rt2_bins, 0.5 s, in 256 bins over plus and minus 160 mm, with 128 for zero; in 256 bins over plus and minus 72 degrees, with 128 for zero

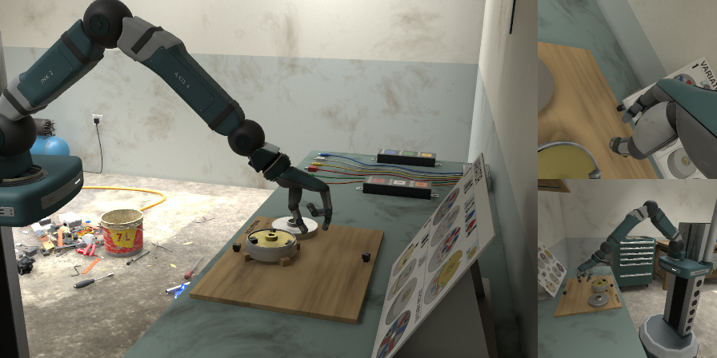R 733 -23 905, 18 -17 -97, 97 17 15, 16, tips 15 24 124, 15 68 125, 7 43 74. Base. Camera 773 -1189 1382, -11 95 -31, 99 12 0

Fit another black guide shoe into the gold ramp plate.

0 193 114 121 166 145 84 232 128 132 128 127 125 128 127 128 128 128 128 128
